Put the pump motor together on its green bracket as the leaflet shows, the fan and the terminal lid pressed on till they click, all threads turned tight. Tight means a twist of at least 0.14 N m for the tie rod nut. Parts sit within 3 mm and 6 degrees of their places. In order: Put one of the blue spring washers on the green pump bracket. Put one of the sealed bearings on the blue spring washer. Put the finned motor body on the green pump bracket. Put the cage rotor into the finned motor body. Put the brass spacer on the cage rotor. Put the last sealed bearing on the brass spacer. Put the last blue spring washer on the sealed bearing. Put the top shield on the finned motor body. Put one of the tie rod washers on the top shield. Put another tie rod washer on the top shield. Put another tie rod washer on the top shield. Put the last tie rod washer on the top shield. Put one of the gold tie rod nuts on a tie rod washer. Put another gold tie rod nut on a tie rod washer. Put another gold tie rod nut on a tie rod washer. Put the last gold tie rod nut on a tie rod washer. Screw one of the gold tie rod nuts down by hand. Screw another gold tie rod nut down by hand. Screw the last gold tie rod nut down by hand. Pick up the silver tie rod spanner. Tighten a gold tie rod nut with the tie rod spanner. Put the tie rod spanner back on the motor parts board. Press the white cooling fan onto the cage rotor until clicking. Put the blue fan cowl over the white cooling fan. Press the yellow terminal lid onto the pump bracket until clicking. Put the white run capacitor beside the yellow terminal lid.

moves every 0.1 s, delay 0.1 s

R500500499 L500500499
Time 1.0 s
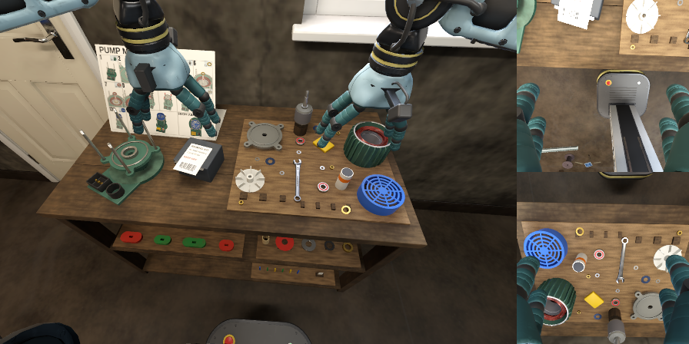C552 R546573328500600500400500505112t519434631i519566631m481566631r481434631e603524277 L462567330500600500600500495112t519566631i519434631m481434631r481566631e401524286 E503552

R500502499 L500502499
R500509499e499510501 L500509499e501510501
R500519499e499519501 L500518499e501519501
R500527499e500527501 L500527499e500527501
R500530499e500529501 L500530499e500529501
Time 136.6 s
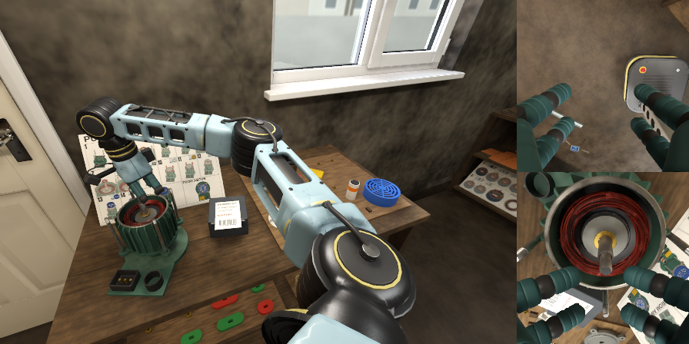C535 R430594360510599509431501572031t519476609i519524609m481523609r481477609e499552345 L398583169500600500547500588056t519536631i519464631m481463631r481536631e441562115 E438534

R550493508500500500500
R560505510
R564514511
R566518511
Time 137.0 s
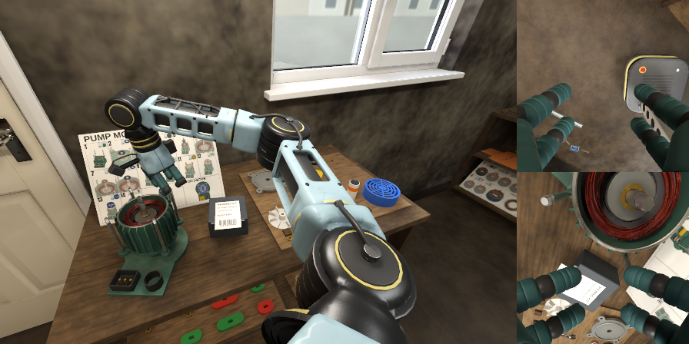C535 R442591363510599509431500572031t519476609i519524609m481523609r481477609e512552349 L398583169500600500547500588056t519536631i519464631m481463631r481536631e441562115 E438534

R567520510
R567521510
R567522510
R566521510
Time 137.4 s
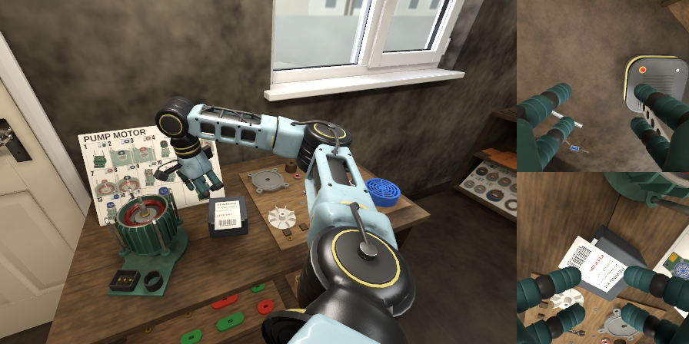C535 R463597366510599509431500572031t519476609i519524609m481523609r481477609e532555350 L398583169500600500547500588056t519536631i519464631m481463631r481536631e440562115 E438534

R563520509
R555517508
R539512505
hold
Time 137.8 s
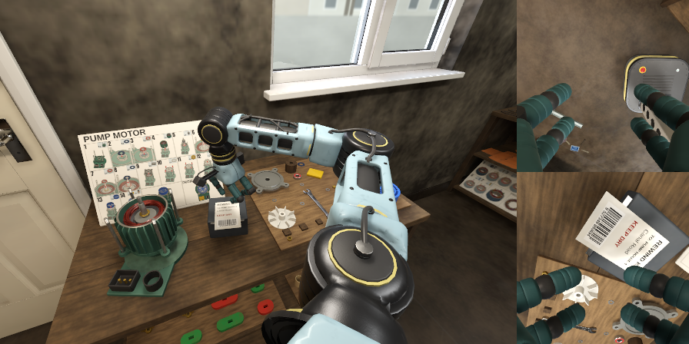C535 R484604370510599509431500572031t519476609i519524609m481523609r481477609e550557345 L397583169500600500547500588056t519536631i519464631m481463631r481536631e440562115 E438534

hold
hold
hold
hold
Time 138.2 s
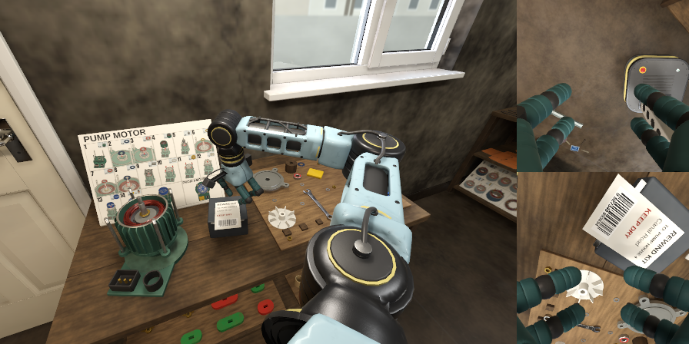C535 R487606370510599509431501572031t519476609i519524609m481523609r481477609e554557343 L397583169500600500547500588056t519536631i519464631m481463631r481536631e440562115 E438534

Rt500496503i500504502m500504503r500496503
R501499500i500504503m500505504
Rm500504503r500496503
hold
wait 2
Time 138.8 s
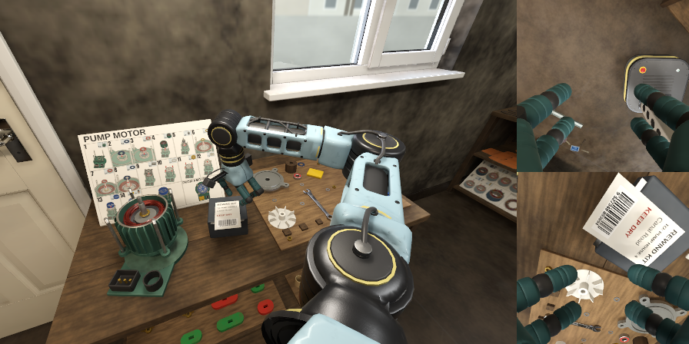C535 R487605371511599509431501572038t519473612i519527612m481527612r481473612e554557343 L397583169500600500547500588056t519536631i519464631m481463631r481536631e440562115 E438534

hold
hold
R500499499
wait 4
B497495504
B493485511
B489474518
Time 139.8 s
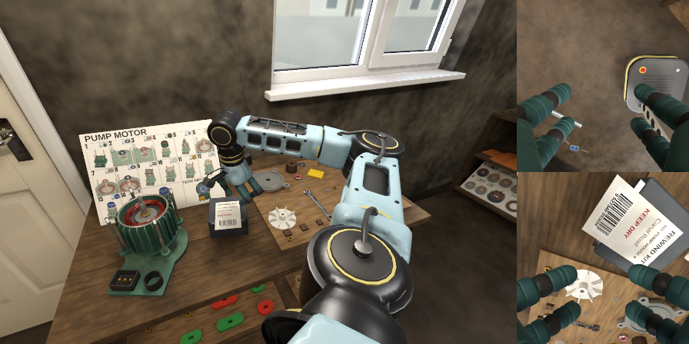C534 R488605371511599509431501572039t519473612i519527612m481527612r481473612e555557343 L398584169500600500547499588056t519536631i519464631m481463631r481536631e440562115 E438534

B485464524
B480456530
B478449536
B476444540
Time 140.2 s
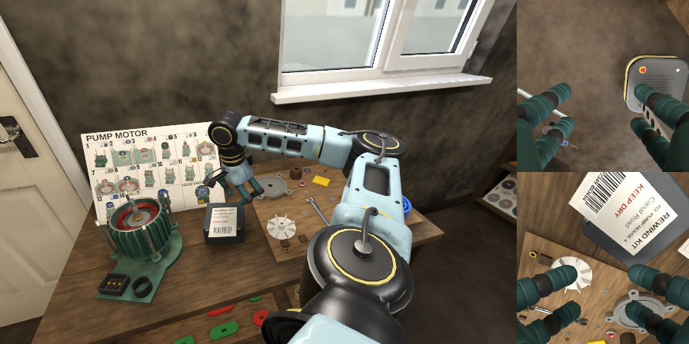C535 R488605371511599509431501572039t519473612i519527612m481527612r481473612e554557341 L398583169500600500547500588056t519536631i519464631m481463631r481536631e436562114 E438534

B475440542
B474439542
B475440541
B476444539
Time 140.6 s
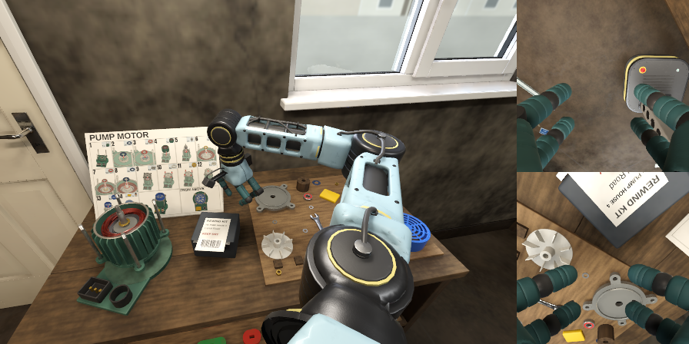C535 R487605370510599509431501572039t519473612i519527612m481527612r481473612e553557340 L397583169500600500547500588056t519536631i519464631m481463631r481536631e435562114 E438534

B478449536
B481455532
R499499498 B484463526
B488473519
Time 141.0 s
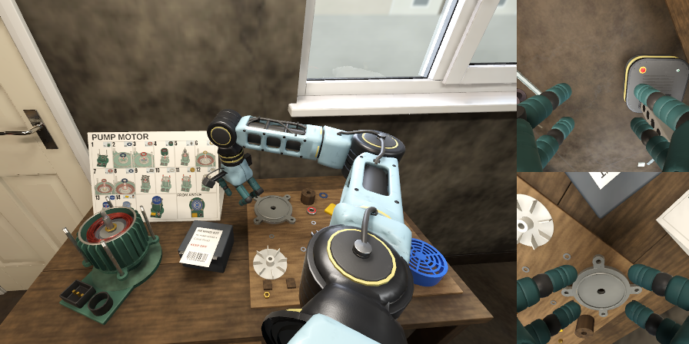C535 R487605370510599509431501572039t519473612i519527612m481527612r481473612e553557343 L397583169500600500547500588056t519536631i519464631m481463631r481536631e439562115 E438534

B492484511
hold
hold
hold
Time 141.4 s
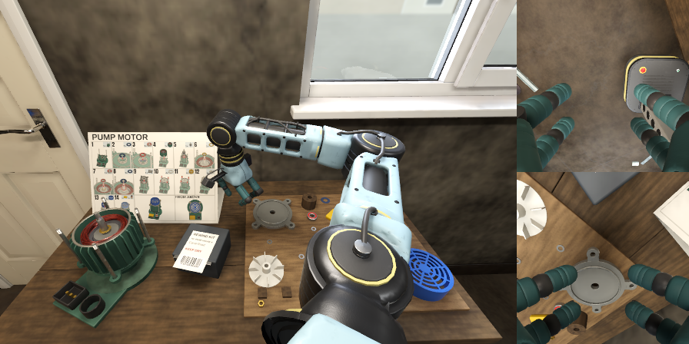C535 R487605370510599509431501572039t519473612i519527612m481527612r481473612e553557343 L397583168500600500547500588056t519536631i519464631m481463631r481536631e440562114 E438534

hold
hold
hold
hold
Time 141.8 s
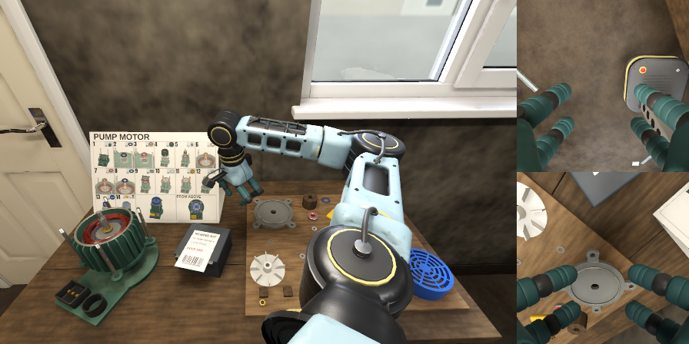C535 R487605370511599509431501572039t519473612i519527612m481527612r481473612e554557343 L397583169500600500547500588056t519536631i519464631m481463631r481536631e440562115 E438534

hold
R514505502500512500500
R530511505501525499500
R548517508501539499500
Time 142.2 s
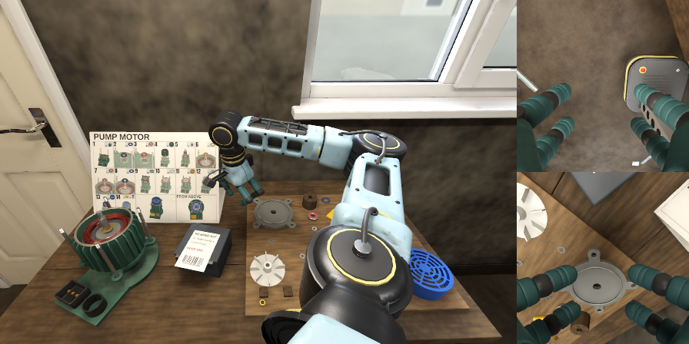C535 R489606371511599508435501576039t519473612i519527612m481527612r481473612e555557343 L397583169500600500547500588056t519536631i519464631m481463631r481536631e440562115 E438534

R560521511501549498500
R566524512501555498500
R569525513501558497500e531500477
R570525512501558497500
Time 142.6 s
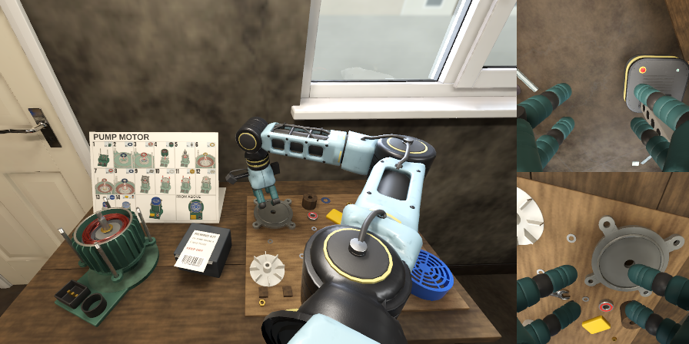C535 R507613374515599502482501598039t519473612i519527612m481527612r481473612e564556337 L397583169500600500547500588056t519536631i519464631m481463631r481536631e440562115 E438534

R570525512500559497500
R571525512500559497500
R570525512500558497500e517501483
R567524512499555497500
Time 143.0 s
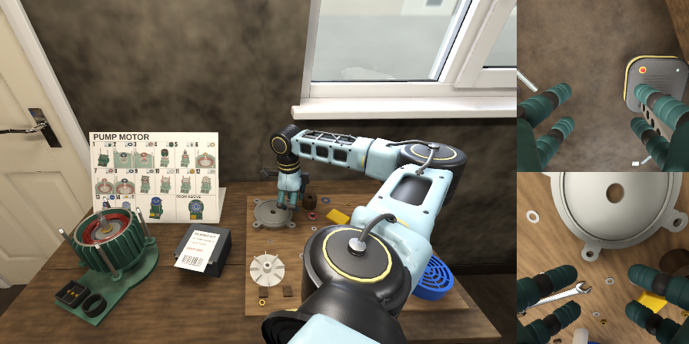C535 R529621378516598491546501589039t519473612i519527612m481527612r481473612e572556330 L397583169500600500547500588056t519536631i519464631m481463631r481536631e440562115 E438534

R560521510499549498500
R542515507500534499500
R524508503501519499500
hold
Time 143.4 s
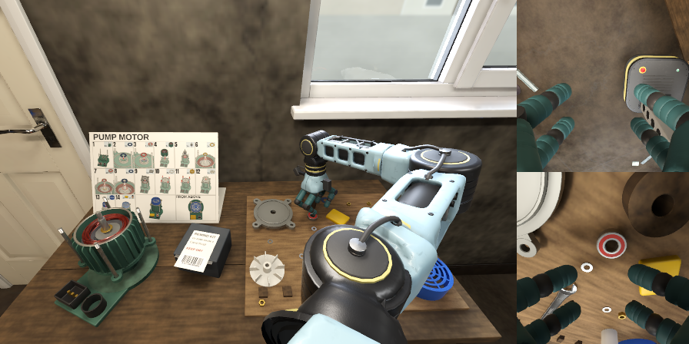C535 R546628381511598482583501556039t519473612i519527612m481527612r481473612e576557326 L397583169500600500547500588056t519536631i519464631m481463631r481536631e440562115 E438534

R503500500
hold
hold
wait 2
R499502499502504501500
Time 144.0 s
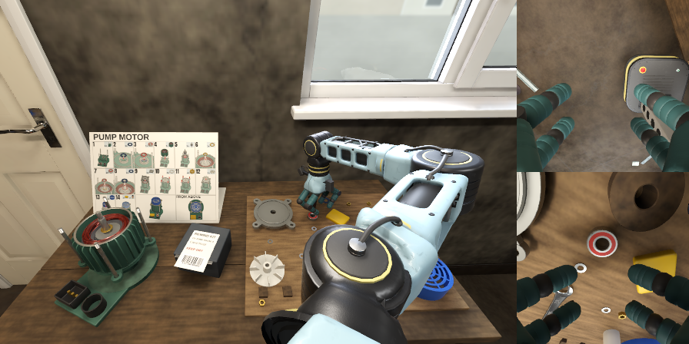C535 R548628382511598483585500553039t519473612i519527612m481527612r481473612e576557325 L397583169500600500547500588056t519536631i519464631m481463631r481536631e440562115 E438534

R498506498505509502500
R498509498508515503500
R497511498510518504500
R497512498511519505500
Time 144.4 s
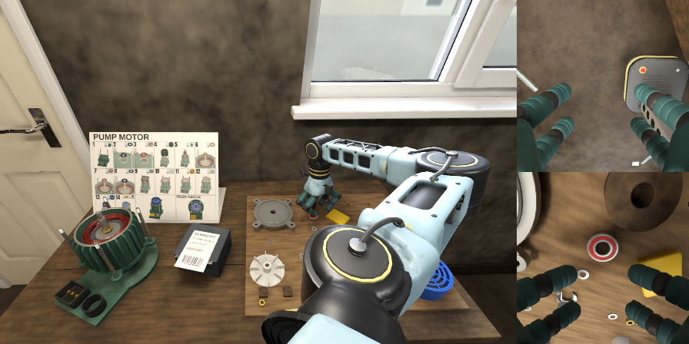C535 R547630382508599486589499546039t519473612i519527612m481527612r481473612e577557324 L397583169500600500547500588056t519536631i519464631m481463631r481536631e440562115 E438534

R497512498511519505500e512505483
R498512498509516504500
R499513498506511503500
R499518499504506502500
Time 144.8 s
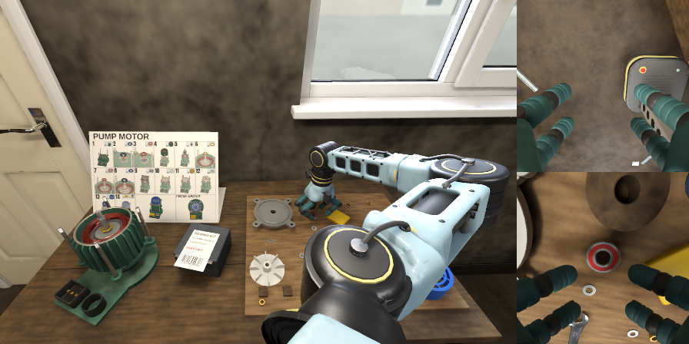C535 R546634382501600497597499525039t519473612i519527612m481527612r481473612e581557319 L397583169500600500547500588056t519536631i519464631m481463631r481536631e440562115 E438534

R500522499502503501500
R500521499
R500516499
R500509500
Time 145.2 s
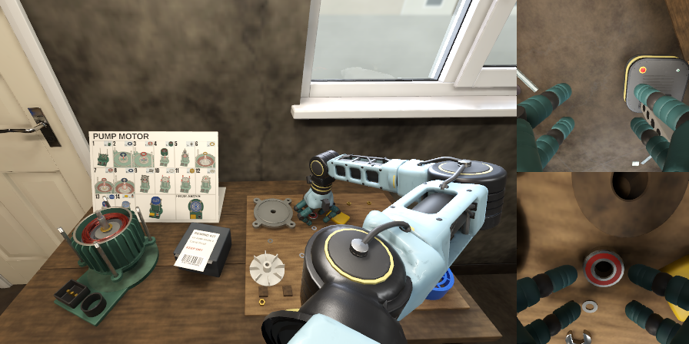C535 R546640381500600500598500521039t519473612i519527612m481527612r481473612e581558319 L397583169500600500547500588056t519536631i519464631m481463631r481536631e439562115 E438534

hold
hold
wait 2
Rt500503498i500498498m500498498r500502498
hold
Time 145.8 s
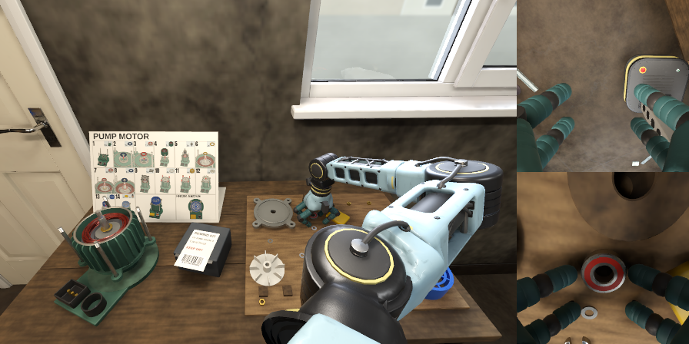C535 R546642382500600500598500521039t519473612i519527612m481527612r481473612e581558320 L397583169500600500547500588056t519536631i519464631m481463631r481536631e440562115 E438534

Rt500503498i500497498m500497498r500503498
Rt500503499i500497498m500497498r500503498
Rt500504500i500496499m500497499r500504499
Rt500501499i500501500m500496499r500504499
Ri500501500m500495500r500505500
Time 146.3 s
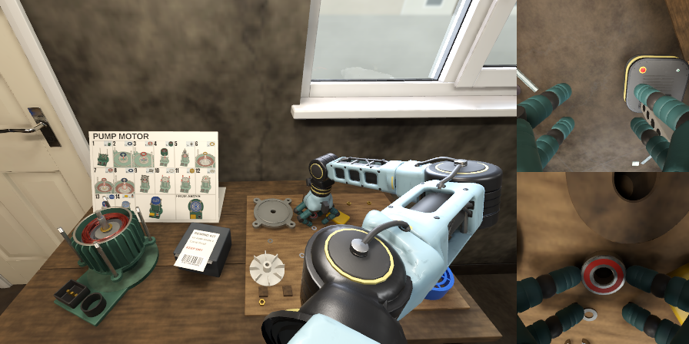C535 R546642381500600500598500521032t519477610i519525610m481524609r481476609e580558320 L397583169500600500547500588056t519536631i519464631m481463631r481536631e439562115 E438534

Rm500495500r500505500
Rm500495500r500505500
Rm500495500r500505500
Rm500495500r500505500
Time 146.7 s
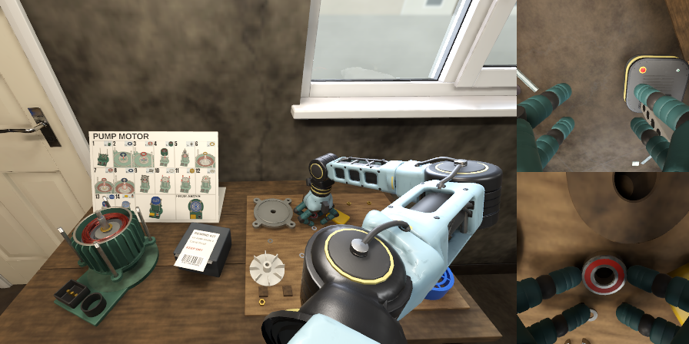C535 R546642381500600500598500521033t519477609i519526610m481518609r481482609e580558320 L397583169500600500547500588056t519536631i519464631m481463631r481536631e439562115 E438534

Rm500495500r500505500
Rm500495500r500505500
Rm500495500r500505500
Rm500495500r500505500
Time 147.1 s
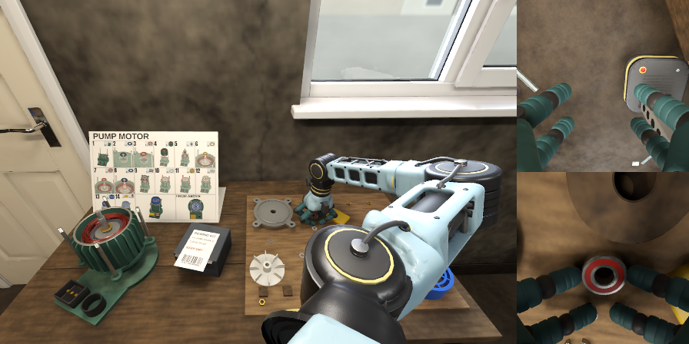C535 R546642381500600500598500521033t519477609i519526610m481513609r481488609e580558320 L397583169500600500547500588056t519536631i519464631m481463631r481536631e439562115 E438534

Rm500495500r500505500
Rm500495500r500505500
Rt500501500i500498499m500499499r500501499
Rt500503499i500495498m500498497r500502497
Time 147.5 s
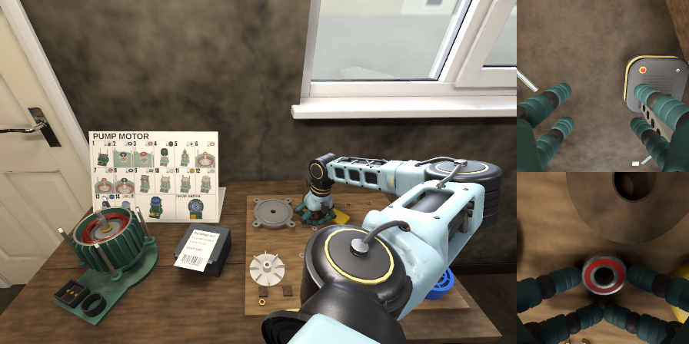C535 R546642381500600500598500521033t519477609i519526610m481507609r481493609e580558320 L397583169500600500547500588056t519536631i519464631m481463631r481536631e439562115 E438534

hold
Rt500503499i500495498m500497498r500503498
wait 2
R500495499t500503499e499494500 Le502497499
R497490498
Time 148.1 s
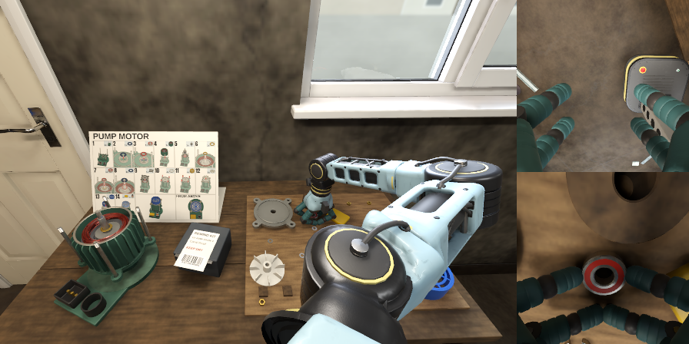C535 R546642381500600500598500521031t519478609i519524610m481506608r481494608e580558320 L397583169500600500547500588056t519536631i519464631m481463631r481536631e439562115 E438534

R489484496500499500500
R479479493500497500500
R465475489500495500500
R453472486500494500500
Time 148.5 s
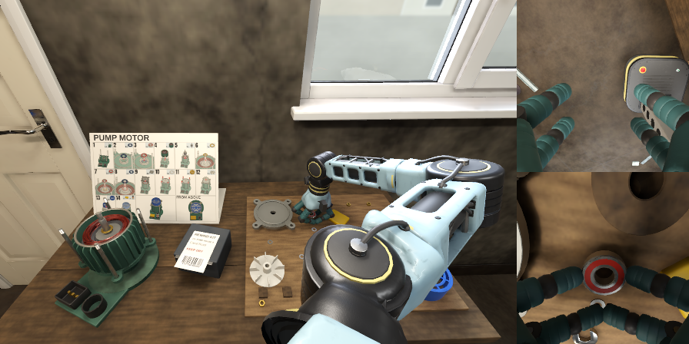C535 R543639381500600500597500522030t519478609i519524610m481506608r481494608e580557320 L397584169500600500547500588056t519536631i519464631m481463631r481536631e440562115 E438534

R444471483500492500500
R439472481500492500500
R436473480500491500500e485503521
R434474479499491501500
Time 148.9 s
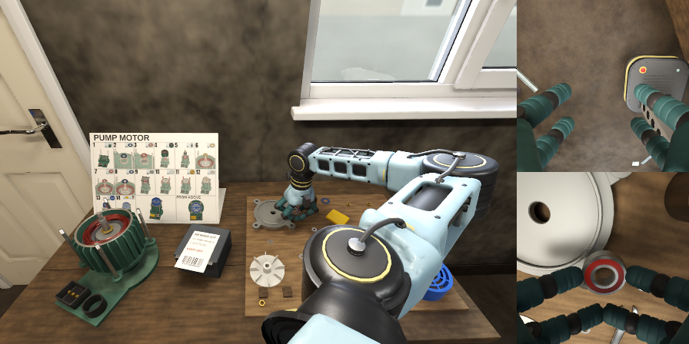C535 R527630376501600500595499530030t519478609i519524610m481506608r481494608e578556323 L397584169500600500547500588056t519536631i519464631m481463631r481536631e440562115 E438534

R434475479499491501500
R434475479499491501500
R434475479500491500500
R434475479500491500500
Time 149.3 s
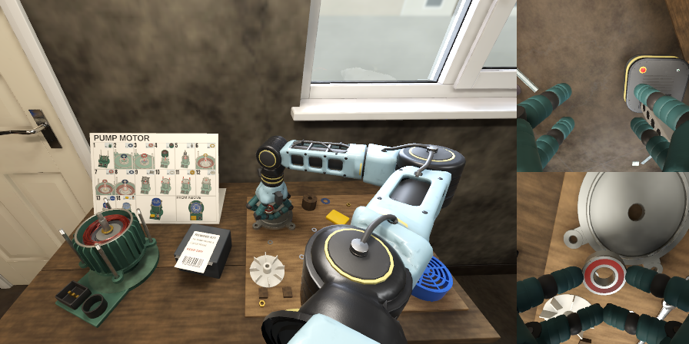C535 R508624370500600500593500538030t519478609i519524610m481506608r481494608e571557331 L397584169500600500547500588056t519536631i519464631m481463631r481536631e440562115 E438534

R434475479500491500500
R434475479500491501500
R434474479500491501500
R434475479500491501500
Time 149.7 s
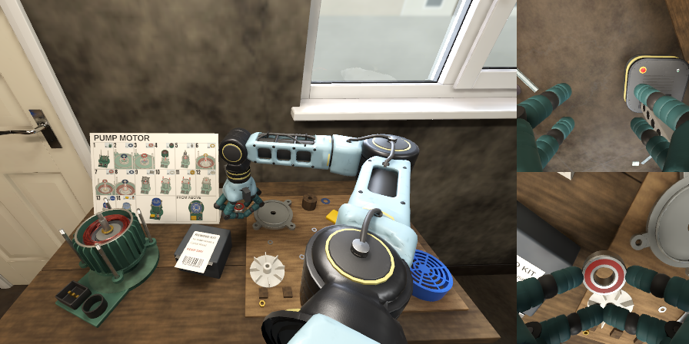C535 R485615363501600500588499548030t519478609i519524610m481506608r481494608e558557341 L397584169500600500547500588056t519536631i519464631m481463631r481536631e440562115 E438534

R434475479500491501500
R434474479500491501500
R434474479500491501500e436492512 Le500499500
R434474479500491501500e435490507
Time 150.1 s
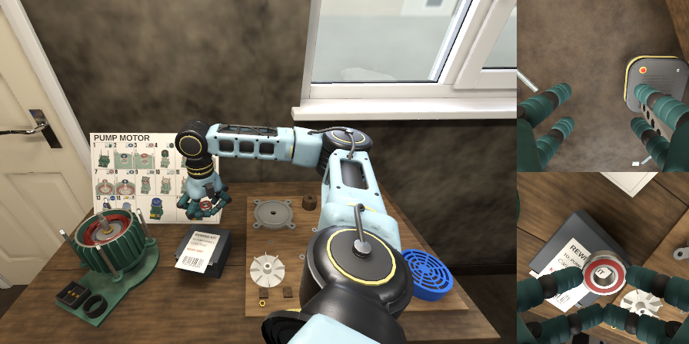C535 R464607356501600500583499556030t519478609i519524610m481506608r481494608e539557348 L397584169500600500547500588056t519536631i519464631m481463631r481536631e440562115 E438534

R434475479500491501500e434489502
R434476479501491501500e433488496
R434478479501491501500 Le500498500
R434481478501491501500e431488485
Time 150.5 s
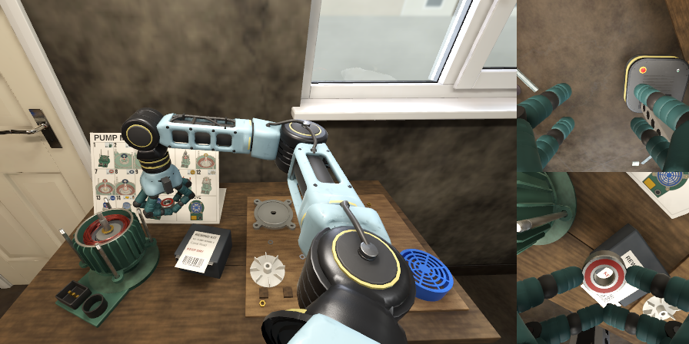C535 R442599350501600499577500564030t519478609i519524610m481506608r481494608e518554350 L398584169500600500547500588056t519536631i519464631m481463631r481536631e441562115 E438534

R435484479501491501500
R438489480501491501500
R446494483500492501500
R457499486500494501500
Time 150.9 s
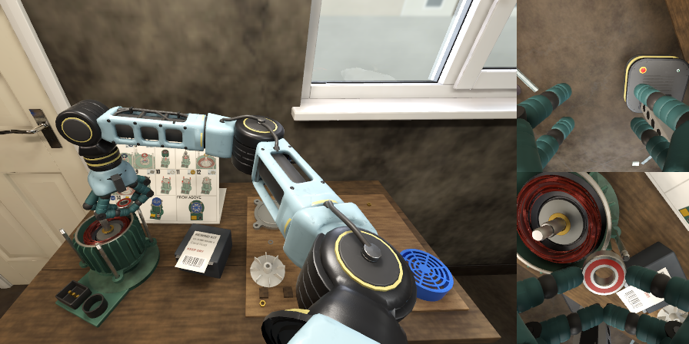C535 R421594343501600500570499572030t519478609i519524610m481506608r481494608e497550344 L398584169500600500547500588056t519536631i519464631m481463631r481536631e441562115 E438534

R473501491
R487502496501498502500
hold
hold
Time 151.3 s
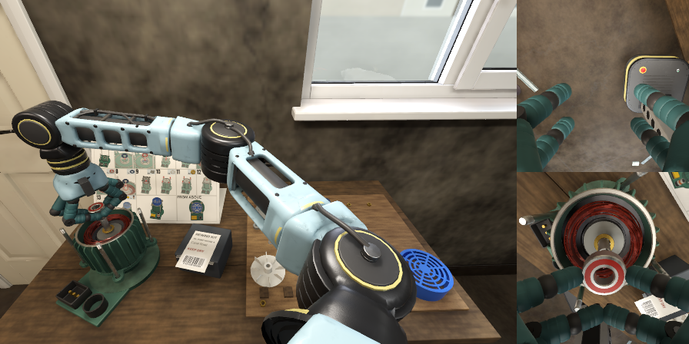C535 R410593340501600500566500575030t519478609i519524610m481506608r481494608e486550338 L398584169500600500547500588056t519536631i519464631m481463631r481536631e441562115 E438534

hold
hold
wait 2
R502499501
hold
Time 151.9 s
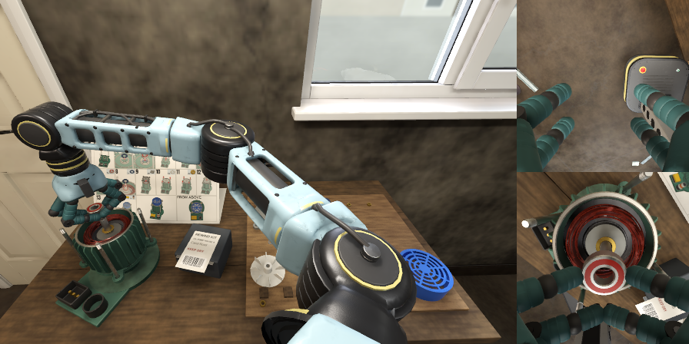C535 R410594340500600500566500575030t519478609i519524610m481506608r481494608e486550338 L398584169500600500547500588056t519536631i519464631m481463631r481536631e441562115 E438534

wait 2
R502504501500500499500
R502509501
R502514501
R502516501500500499500
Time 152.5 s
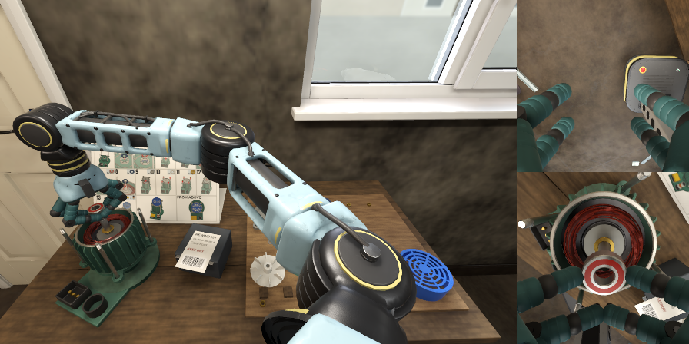C535 R410594340500600500566500575030t519478609i519524610m481506608r481494608e486550338 L398584169500600500547500588056t519536631i519464631m481463631r481536631e441562115 E438534

R502518500
R501518500
R501518500
R501517500
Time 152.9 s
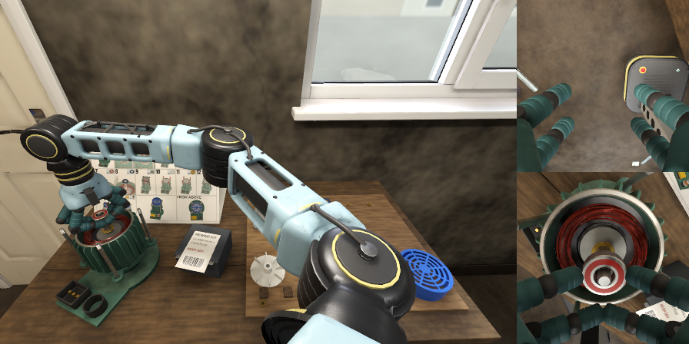C535 R410600340502600500566499575030t519478609i519524610m481506608r481494608e486553339 L398584169500600500547500588056t519536631i519464631m481463631r481536631e441562115 E438534

R502515500
R501512500
hold
hold
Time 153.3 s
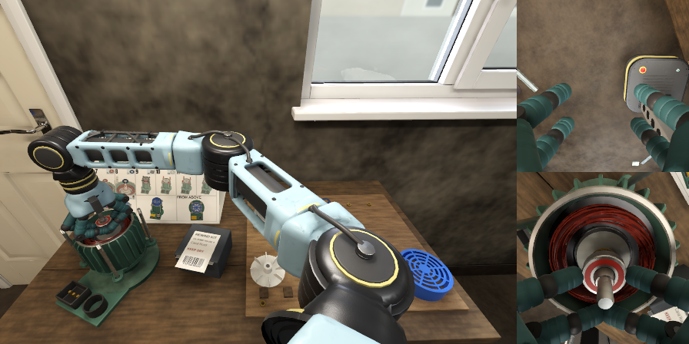C535 R410605340502600500566499575030t519478609i519524610m481506608r481494608e486555339 L398584169500600500547500588056t519536631i519464631m481463631r481536631e441562115 E438534

R501501500
hold
hold
hold
Rt500502499i500498499m500499499r500501499
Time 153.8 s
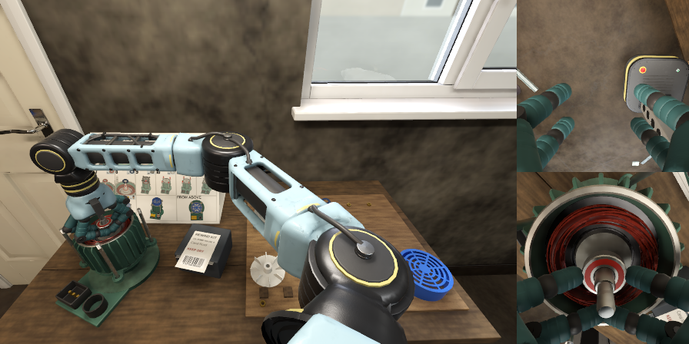C535 R410606340502600500566499575030t519478609i519524610m481506608r481494608e486556339 L398584169500600500547500588056t519536631i519464631m481463631r481536631e441562115 E438534

Rt500500501i500501500m500499500r500500501
Rt500498500i500501501m500502500r500498500
Rt500497501i500502502m500504500r500496500
Rt500492505i500510508m500516500r500484500
Rt500494504i500509507m500518503r500481503
